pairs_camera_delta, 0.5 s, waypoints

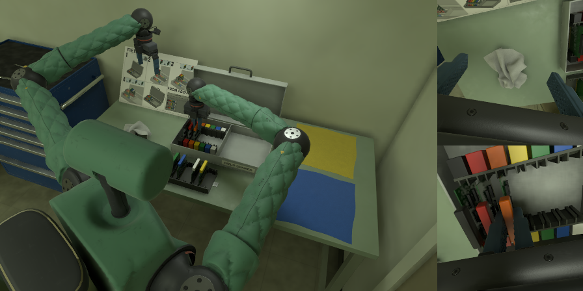R -100 -90 1407, -3 73 68, 94 25 -22, 11. L -319 -361 1365, -3 73 68, 72 49 -49, 110. Base. Camera 1835, 3 -73 -68

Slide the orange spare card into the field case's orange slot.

R: position x=+0 y=+0 z=+0 rotation rx=-0.1 ry=+0.3 rz=-0.3 grip=+15 | L: position x=+0 y=+0 z=+0 | base forward=+0 left=+0 turn_left=+0.0
